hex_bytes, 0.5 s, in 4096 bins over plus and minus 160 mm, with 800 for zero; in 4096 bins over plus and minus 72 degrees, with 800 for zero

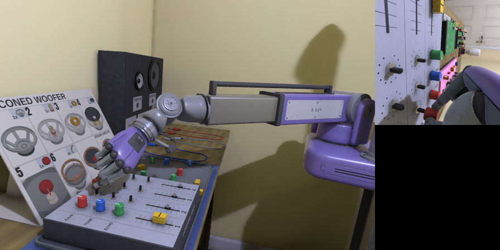R -175 250 501, -75 66 -5, 10 3 -99, 0, tips 15 35 122, 16 61 122, 7 32 70, -8 29 64, -17 31 56. Camera 332, 2 22 98, 100 -7 0

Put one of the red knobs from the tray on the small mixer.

85280283D800800800FFF800800800800800800800800800800800800800800800
